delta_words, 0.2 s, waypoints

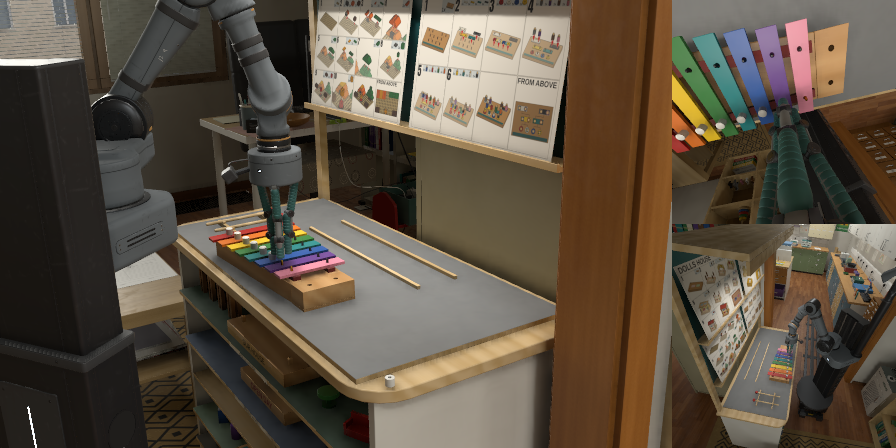R -129 489 1373, 0 100 0, 86 0 -51, 13. Base. Camera 586, -1 31 95, 100 4 0

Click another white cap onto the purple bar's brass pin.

R down 2 close 6 B500500500
